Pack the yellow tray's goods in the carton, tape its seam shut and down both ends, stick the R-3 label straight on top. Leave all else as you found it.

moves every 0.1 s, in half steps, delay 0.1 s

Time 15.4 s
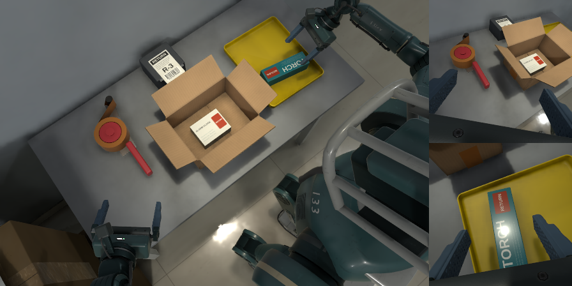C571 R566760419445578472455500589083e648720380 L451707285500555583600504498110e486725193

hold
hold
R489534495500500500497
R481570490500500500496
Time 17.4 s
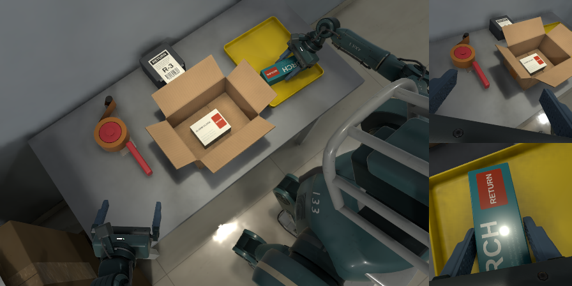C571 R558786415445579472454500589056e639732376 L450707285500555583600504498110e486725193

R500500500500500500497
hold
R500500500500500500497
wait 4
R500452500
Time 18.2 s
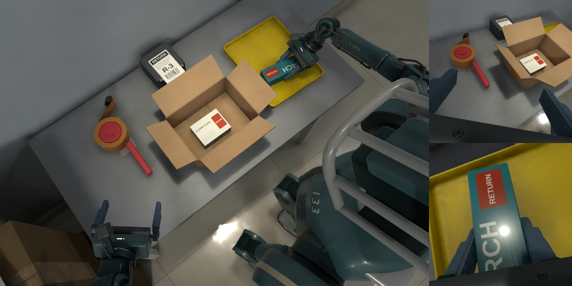C571 R558786415445579472454500589052e639732376 L450707285500555583600504498110e486725193

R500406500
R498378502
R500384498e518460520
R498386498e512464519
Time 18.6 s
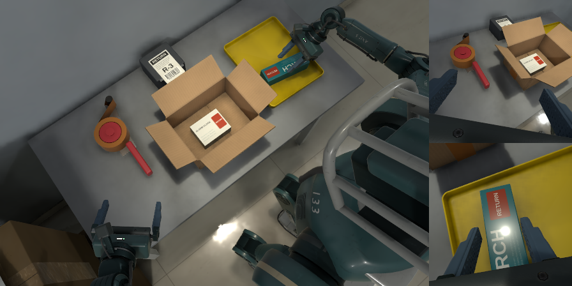C571 R558767415445579472454500589050e644723380 L450707285500555583600504498110e486725193

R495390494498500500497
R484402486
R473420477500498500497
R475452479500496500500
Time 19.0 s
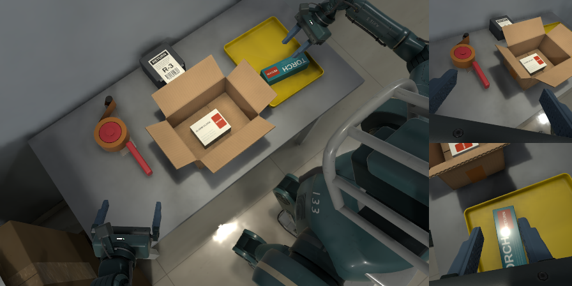C571 R556746413445579472454500589044e644716385 L450707285500555583600504498110e486725193

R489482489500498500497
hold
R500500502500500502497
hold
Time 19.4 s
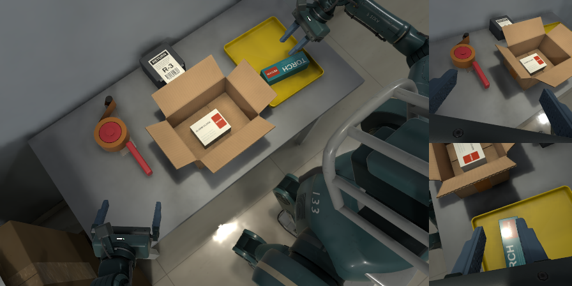C571 R554741411446579471453500588038e644715386 L450707285500555583600504498110e486725193

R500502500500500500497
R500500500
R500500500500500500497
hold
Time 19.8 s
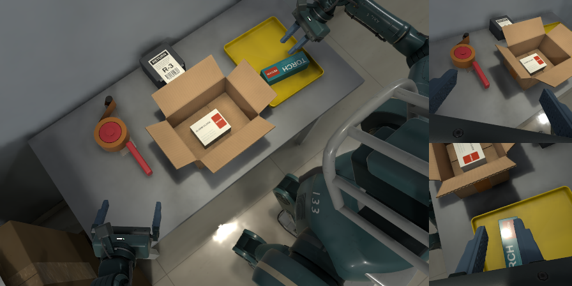C571 R553741411446579471453500588032e644715386 L450707285500555583600504498110e486725193

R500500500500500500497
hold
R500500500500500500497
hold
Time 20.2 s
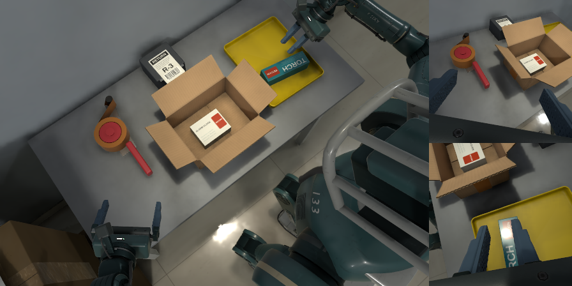C571 R553741411446579471453500588026e644715386 L450707285500555583600504498110e486725193

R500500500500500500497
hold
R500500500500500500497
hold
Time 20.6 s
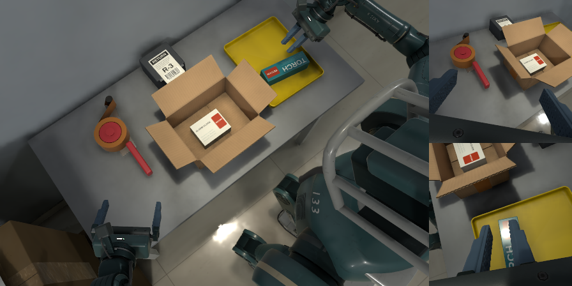C571 R553741411446579471453500588020e644715386 L450707285500555583600504498110e486725193

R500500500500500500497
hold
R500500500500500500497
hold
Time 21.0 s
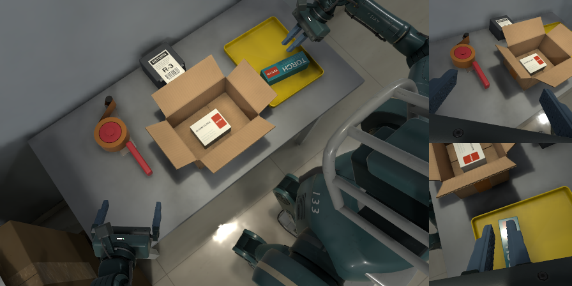C571 R553741411446579471453500588014e644715386 L450707285500555583600504498110e486725193

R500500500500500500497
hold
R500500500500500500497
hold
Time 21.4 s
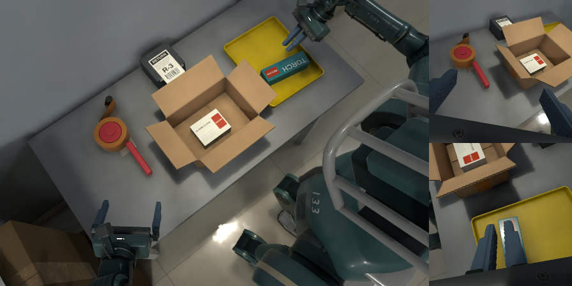C571 R553741411446579471453500588007e644715386 L450707285500555583600504498110e486725193

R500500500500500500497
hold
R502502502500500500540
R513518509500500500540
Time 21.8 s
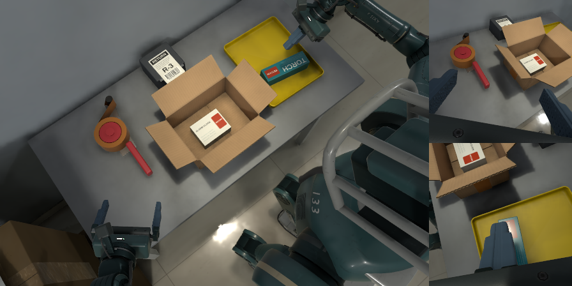C571 R554741411446579471453500588000e644715386 L450707285500555583600504498110e486725193

R524536515500500500540
R531546521500502500540
R531544521500502500540
R533546520500500500540
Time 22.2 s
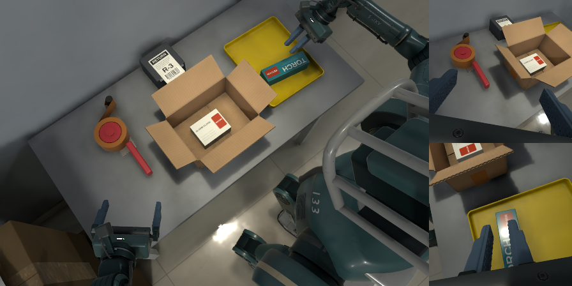C571 R558748414445579472454500589030e646718383 L450707285500555583600504498110e486725193

R531546521500500500540
R531544521500500500538
R528540519
R517526512
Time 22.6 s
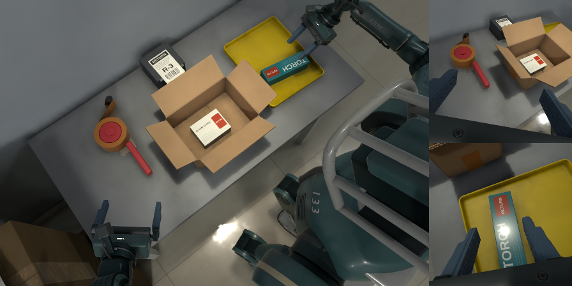C571 R565758418445578471454500589066e647720380 L450707285500555583600504498110e486725193

R507510505
R502502502500502498500
R500500500
hold
